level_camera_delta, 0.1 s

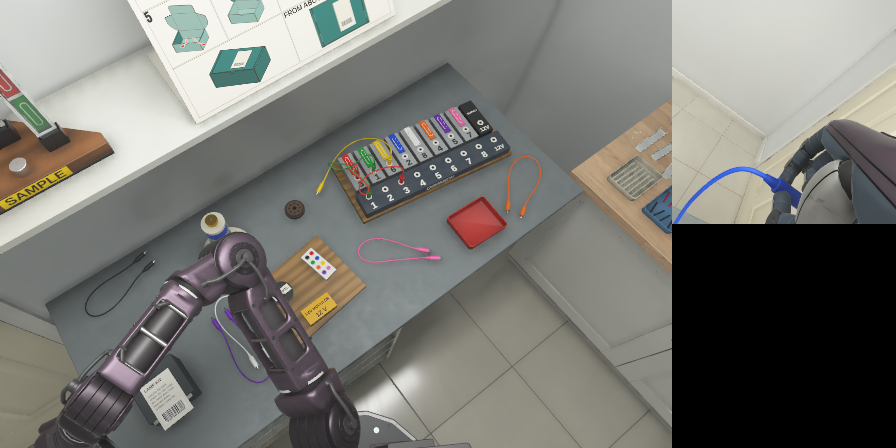R -403 817 -1, -8 100 -2, -89 -8 -44, 0, tips 14 30 89, 16 48 92, 6 38 52, -9 37 47, -19 35 43. Base. Camera 1261, -2 91 42, 100 2 0

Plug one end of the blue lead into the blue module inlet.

R503502482503485493501t505522485i505478482m500500500r500499500l500500500 B500500500
